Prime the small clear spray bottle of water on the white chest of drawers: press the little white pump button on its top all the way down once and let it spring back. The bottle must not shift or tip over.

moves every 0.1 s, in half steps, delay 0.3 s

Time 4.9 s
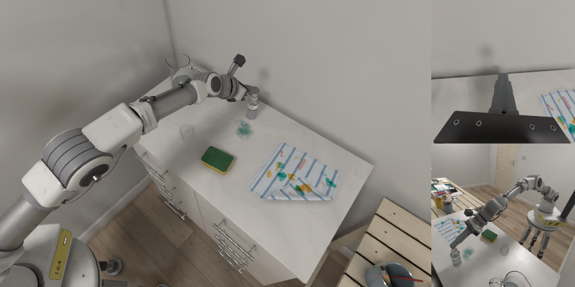C557 R531647396563559551563500422000e437591301

R498542496494500505500
hold
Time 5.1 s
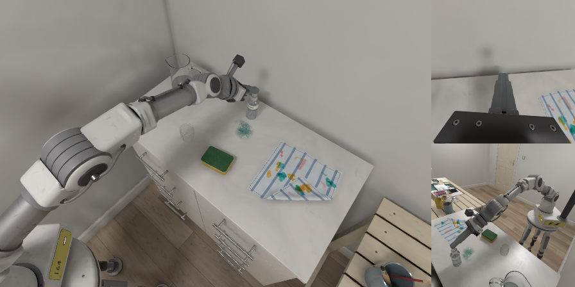C557 R530647396563558551563500422000e436591301

hold
R497534499
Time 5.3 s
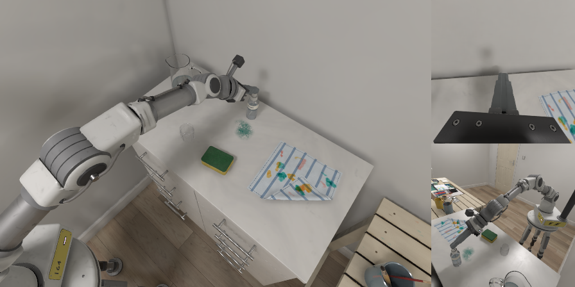C557 R530647397563558551563500422000e436591301

R497526499
R500512500
